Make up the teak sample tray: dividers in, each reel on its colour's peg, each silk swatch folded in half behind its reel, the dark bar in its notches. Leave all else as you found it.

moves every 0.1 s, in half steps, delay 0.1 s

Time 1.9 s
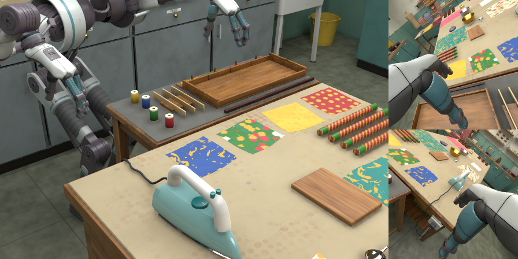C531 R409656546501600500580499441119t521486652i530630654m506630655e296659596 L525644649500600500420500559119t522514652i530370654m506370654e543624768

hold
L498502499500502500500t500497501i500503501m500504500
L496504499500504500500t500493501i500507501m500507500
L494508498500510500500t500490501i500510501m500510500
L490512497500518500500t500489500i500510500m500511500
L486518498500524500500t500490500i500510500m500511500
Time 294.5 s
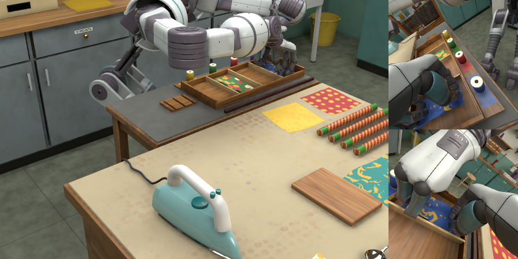C531 R587696691507600505579492561002t522548653i530570655m506571655e493629583 L570695714501600508579494561002t521454653i530430655m506434652e603675827

Rt500494501 Lm500491503
L498500499m499490504
R498500499t500493501 Lm499490504
R498498499 L499498497500502500500m499490504
R500496500499500502500 L499494497m499490504
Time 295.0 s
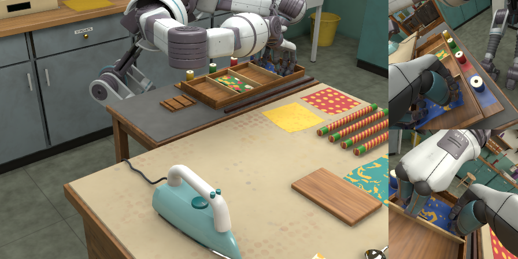C531 R587695691507600505579492561006t521544654i530570655m506571655e493629583 L570694714501600507579494561003t521454653i530430655m506432654e603675827

R502492501 L500492500499500502500m499490503
R502486501499500502500t500501500 L500488500
R502482501497500501500t500503500 L501484503499500502500m500493502
R502476501t500504499 L503478503m500497501
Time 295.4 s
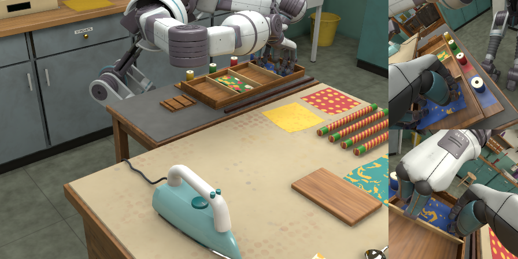C531 R587693691505600504579493561007t521543654i530570655m506571655e494627583 L570692714500600507579496561008t521454653i530430655m505423657e603674827

R504472501499500502500 L505474504497500501500m501505499
R504466501499500504500 L505468504497500503500m501507498
R503460503497500503500 L505460504
R501456503497500503500e506480506 L506456502499500504500m500503499e507476498
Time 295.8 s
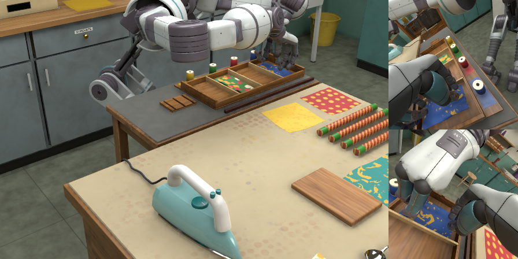C531 R588686691504600503579495561004t522545653i530570655m506571655e495623584 L571685715498600505579498561005t522454653i530430655m506428655e604672828

R499454502497500503500e503480505 L504454501499500504500
R500458500497500503500e503480505 L502458501497500503500
R502466501e505486506 L501468503
R502480501499500502500e501490503 L501482503
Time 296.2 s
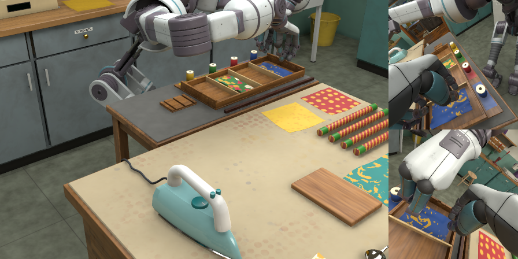C531 R588678692502600501579498561004t522545653i530570655m506571655e496619586 L571676715496600503579501561004t522454653i530430655m506429655e605668827

R500492500e501494503 L502492501
Re501496503
hold
R500500500
Rt500498500i500502500m500501500 Lt500501500i500499500m500499500
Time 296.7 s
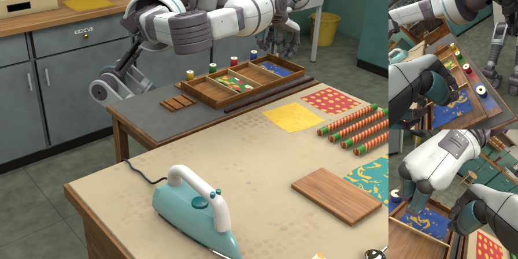C531 R588676692501600501579498561004t522545653i530570655m506571655e496618586 L572675715496600503579501561004t522454653i530430655m506429655e605667827

R504500493t500495500i500506500m500505500 L504500493t500505500i500495500m500496500
R511500485t500492500i500509500m500508500 L511500485t500508500i500492500m500492500
R522500469t500490500i500511500m500511500 L522500469t500511500i500489500m500490500
R531500455500502500500t500489500i500511500m500511500 L531500455500502500500t500511500i500489500m500489500
R539500441t500488500i500511500m500511500 L539500441498502499500t500511500i500489500m500489500
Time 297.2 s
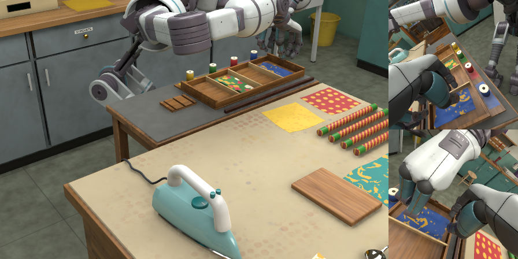C531 R591676688501600501579498561024t521536653i530580655m506580655e494619585 L575675711496600503579501561023t521464653i530420655m506420655e606667822

R544502434500502500500t500488500i500511500m500511500e490518493 L544502434t500511500i500489500m500489500
R546502433500502500500e495522494 L549502431499502497500t500509500i500492500m500492500
R548500435 L549502431
R548500435500502500500 L549500431499502497500e507486437
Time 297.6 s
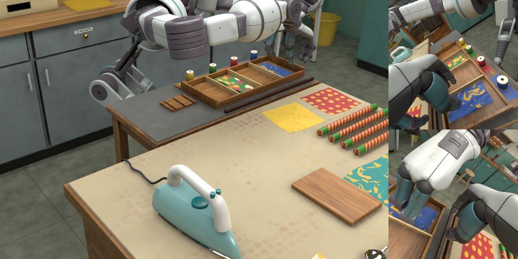C531 R600677674501600501580499560048t521524653i530592655m506593655e493623584 L584676697496600503580501560047t521476653i530408655m506408655e608666808

R546500435500504500500 L548500433497502497500e505484439
R543504436 L545504437497502497500e503488442
R543506436 L544510438499502497500e501494442
R542510440498502499500 L544510440499502497500e500492441
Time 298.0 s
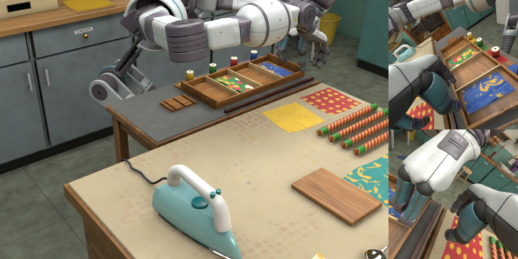C531 R609677661501600501581499558050t521523653i530593655m506593655e493625584 L593676684497600502581501558050t521477653i530407655m506407655e609664795

R541512442 L542510440497502497500e498490445
R541512444500504500500 L541512442497502497500
R541512444 L541514444497502497500
R539514443 L541514444499502497500
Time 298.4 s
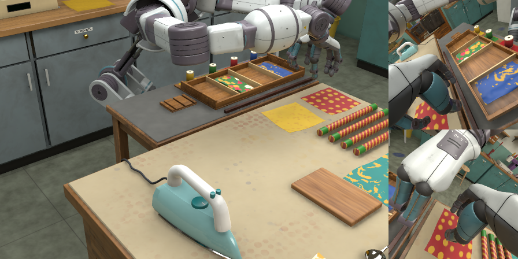C531 R618679648501600501582499557050t521523653i530593655m506593655e496627584 L602678672498600501582501557050t521477653i530407655m506407655e609663783

R539516443498502499500 L541516444499502497500
R538514445 L540516446499502497500
R537514449501504498500 L537516449497502497500
R531518455 L533518456
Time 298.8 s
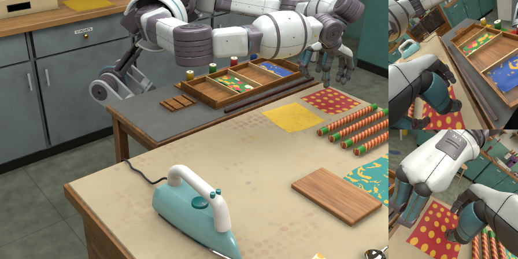C531 R626682637500600501583499556050t521523653i530593655m506593655e499628585 L611682660498600500583502556050t521477653i530407655m506407655e606661771

R524522464e512518502 L525522466499502497500e492490464
R516526476498500499500e508516500 L515526478
R510530488e506514500 L509528486
R505530497e503512499 L504530495499500497500
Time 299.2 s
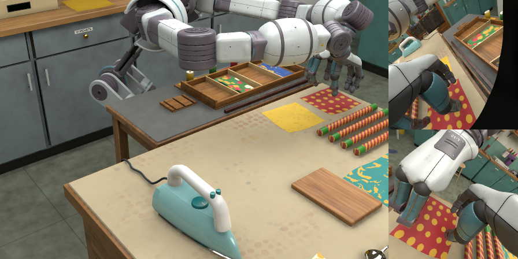C531 R630687630501600501584499555050t521523653i530593655m506593655e501631585 L615686654498600500584501555050t521477653i530407655m506407655e605661765

R501528498 L503526499
R500520500 L502520501
R500510500 L500512500
hold
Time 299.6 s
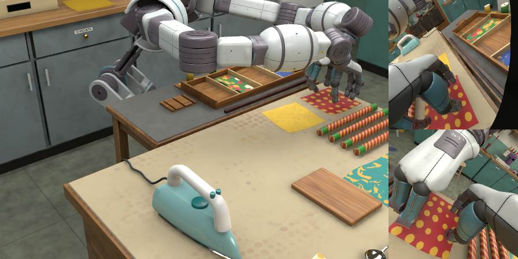C531 R631692630501600501584499555050t521523653i530593655m506593655e501633585 L616691653499600500584501555050t521477653i530407655m506407655e605664765

R500502500
hold
hold
R500502500 L500502500
R500504500 L500504500
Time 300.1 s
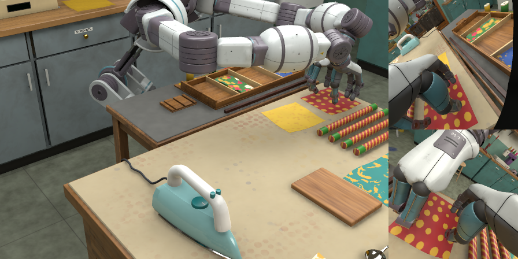C531 R631693629501600501584499555050t521523653i530593655m506593655e501633585 L616692653500600499584501555050t521477653i530407655m506407655e605664765

R500508500 L500510500
R500512500 L500514500
R500516500 L500516500
R501516498 L502514501
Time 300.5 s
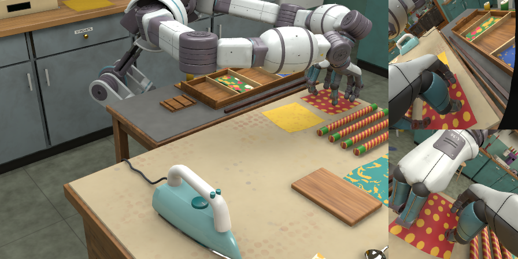C531 R631695629501600501584499555050t521523653i530593655m506593655e501634585 L616694653499600500584501555050t521477653i530407655m506407655e605665766

R501514498 L500514500
R500512500 L500512500
R500510500 L500510500
R500506500 L500506500
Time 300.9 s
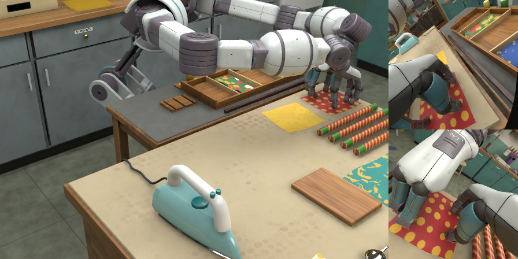C531 R631697629501600501584499555050t521523653i530593655m506593655e502635585 L616697653500600499584501555050t521477653i530407655m506407655e604667766

R500504500 L500506500
R500506500
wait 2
R504504501t500505500i500497500m500496500 L504504501t500495500i500504500m500504500
R505504504t500506500i500495500m500495500 L505504504t500493500i500506500m500506500
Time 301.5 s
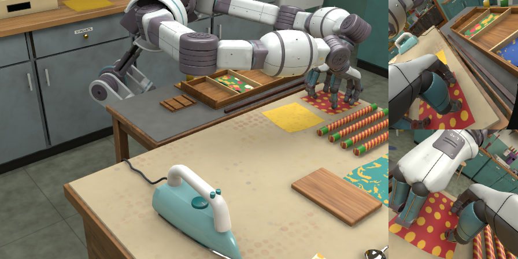C531 R631698629501600501584499555050t521523653i530593655m506593655e502635585 L616697653500600499584501555050t521477653i530407655m506407655e604667766

R507506504i500495500m500495500 L507504504
R506506502t500505500i500495500m500495500 L507504504t500494500i500505500m500505500
R506506502i500495500m500496500 L506504502t501499500i500501500m500501500
R506506502t500504500 L506504502t501491499i500506499m500504499
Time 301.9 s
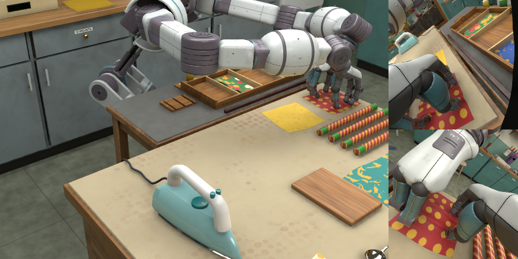C531 R632697630501600500584499555039t521527653i530587655m506586655e503634585 L617697654500600500584500555037t521471653i530414655m506414655e605667766

R506506502t500505499 Lt502483496i500512497m500506498
Rt501514497i500492498m500495498 Lt502480495i500514497m500507498
Rt502521495i500488497m500493498 Lt501488497i500508498m500505499
Rt501514497i500491498 Lt500499500i500501500
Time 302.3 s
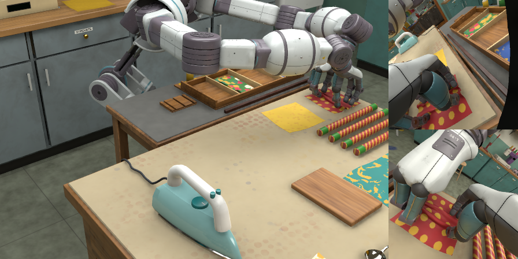C531 R633698631501600500584499555024t522536652i530580654m506582653e504634586 L618697655500600500584501555010t523454650i530426652m506420653e605667766

Rt500504500i500497500 L500500500t499505502i500498501
Rt499496502i500501501m500499501 Lt499507503i500497502m500500501
Rt499494502i500502501 Lt499506502
Ri500502501 Li500498501
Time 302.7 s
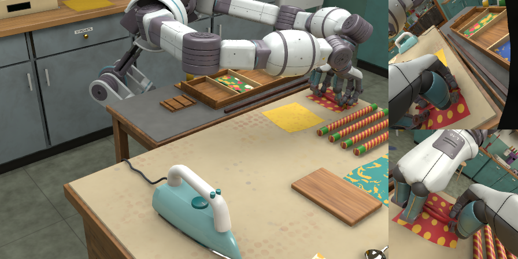C531 R633698631501600501584499555012t522544651i530574653m506578653e504635586 L618697655500600499584501555014t522458652i530425653m506422653e605667766

Rt500496501 Li500499501m500501501
Rt500496501i500502501m500500501 Lt500502501
Rt500496501 Lt500503501m500501500
Ri500502501 Lt500502501m500501500
hold
Rt500498501
Lm500501500
R502504501t500504500i500498500m500498500 L502504501t500495499i500504499m500503499
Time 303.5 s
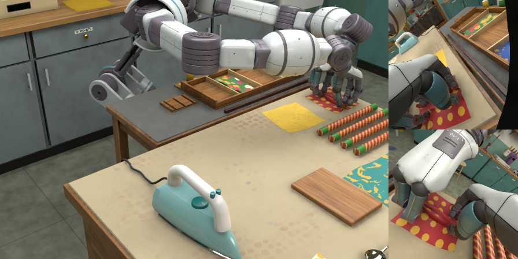C531 R633698631501600501584499555018t522539652i530576654m506577654e504635586 L617697655500600499584501555017t522461653i530424654m506423654e605667766

R504504501t501512497i500492498m500495499 L504504501t501487496i500509497m500505498
R506504502t502521493i500487495m500492497 L508504502t502479493i499514495m500507497
R507504504t502519494i500487496m500493498 L508502502t502482494i499511496m500506498
R505502504m500495498 L505500504
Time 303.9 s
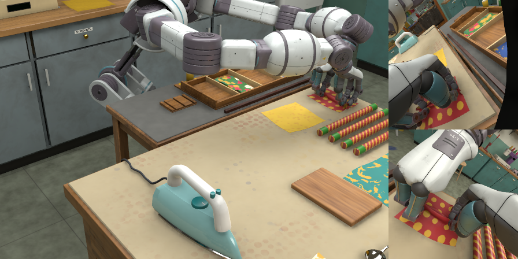C531 R634698631501600501584499555000t523554648i530567651m506570652e505635586 L619698655499600500584501555000t522450650i529432652m506430652e605667767

R505500504 L505498504i500508497m500502499
R503500503t501508497i499493497m500497499 L503500503t502488496i500509497m500502500
Rt502509497i499491497 Li500510497m500502500
Rm500498500 Lt502488496m500502500
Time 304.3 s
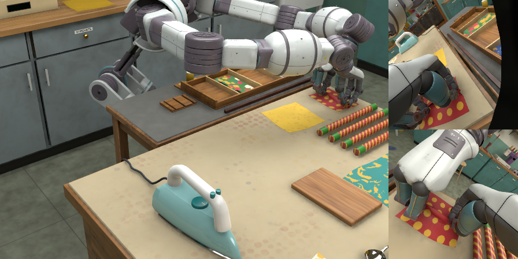C531 R634698632501600501584499555000t522554649i530567652m506566651e505634586 L619697656499600499584501555000t522449650i530431653m506433652e605667767

Rt502510497 Lt502487495i500512496m500503499
Ri500490496m500498500 Lt502486495
Rt502511496 Lm500502500
Rm500498500 Li499512496
Ri499489496m500498500 Lt502485495m500502500
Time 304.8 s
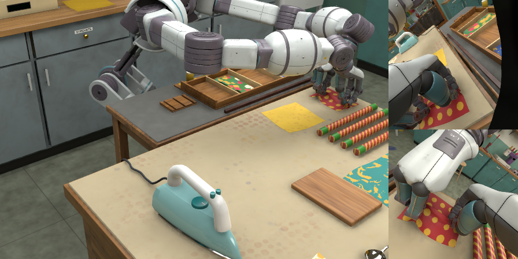C531 R634698632501600501584499555000t521555649i530567653m506565652e505634586 L619697656499600499584501555000t522449651i530432653m506435652e605667767

Li499513496
Rt502511496 Lt502484494i500513495m500502499
Rm500498499 Li500514495m500503499
Rt503512496i500489496 Lt502483494
Ri500488496
Li499514495
Rt502513495m500497499 Lt502483493m501502499
R500502500i499488495 L502502501i499515494m501503499
R500500500 L502500501t502482493
R502498501i499487495 L500498500
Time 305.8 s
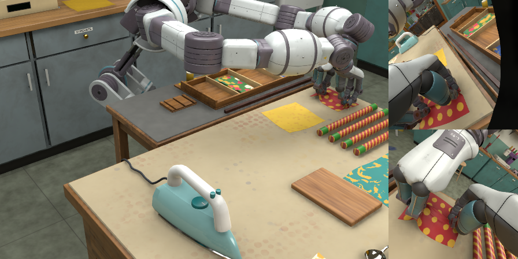C531 R634698632501600501584499555000t521555650i530566653m506563651e505634586 L619697656499600499584501555000t522449652i530432654m506437652e605667767

R502492501 L500494500
R500488500 L500488500
R500486500t503514495 L500484500
R500486500 L500484500e502484501
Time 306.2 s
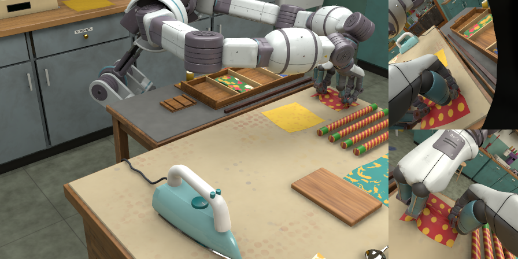C531 R634696632501600501584499555000t521555650i530566654m506563652e505633586 L619695656499600499584501555000t522449652i530432654m506437652e605666767

R500484500 L500484500
R500480500m501497499 L500482500
R500478500t503514494i499486494 L500480500
R501474498e499496497 L500474500
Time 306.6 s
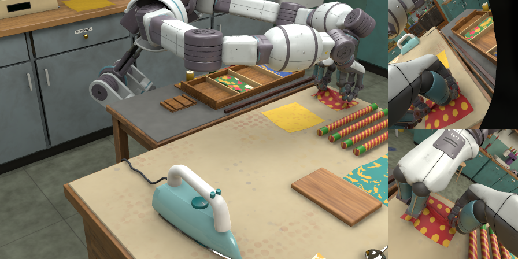C531 R634692632501600501584499555000t521555650i530566654m506563652e505632587 L619691656500600499584501554000t522449652i530432654m506437652e605663767

R500472500e498498499 L500470500
R500470500 L500468500
R500466500 L500466500
R500464500t502513495i498487495m500497499 L500466500
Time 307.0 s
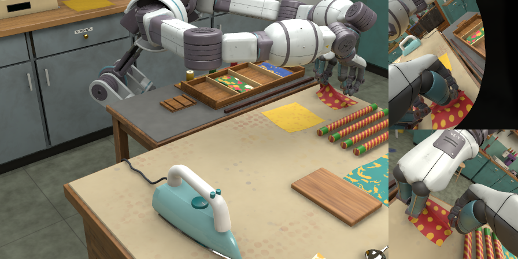C531 R634686632501600501584499555000t521555650i531566654m506563652e505630587 L619685656499600499584501555000t522449652i530432654m506437652e605660766

R500462500t501505497i499493497m500499500 L500464500
R500460500t500498500i500497499m499502501 L500462500
R500460500t500494501i501500500m499503501 L502460501
R500464500t500495501 L500462500e501472496
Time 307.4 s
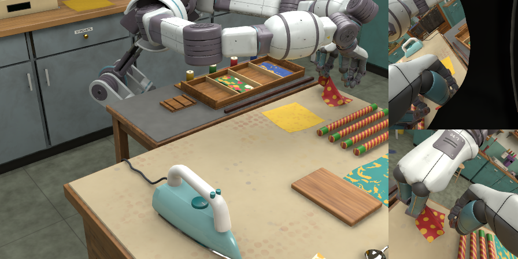C531 R634678632501600501584499555000t521552651i531566654m506564653e505627587 L619677656500600499584501555000t522449652i530432654m506437652e605656765

R500466500m500502501 L500466500
R500476500t500493502i500503501m500502501 L500476500
R500484500t500498502i500499501m500499501 L500484500
Rt500500501 L500494500
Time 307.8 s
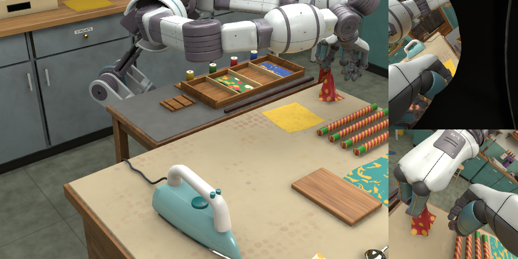C531 R634672632501600501584499555002t520545653i531568655m505567654e505625588 L619671656500600499584501555000t522449652i530432654m506437652e605652764

R502496501t501503500i499497500m500498500
Rt501504500
Rt501504500i499498499
Rt500501500i500497499
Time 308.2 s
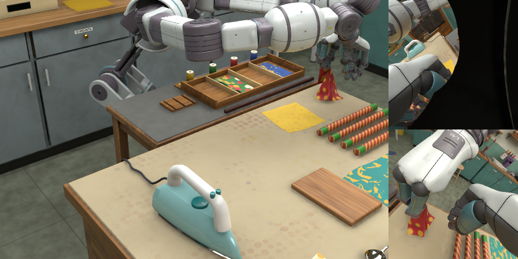C531 R634672632501600501584499555000t521549653i530565655m505565654e505625588 L619671656499600499584501555000t522449652i530432654m506437652e605652764

Rt501509497i500492497m501496499
Rt501511496i500491497m501495498
Rt501503499i500496499m500498500
Rt501501499i499498499m500501500
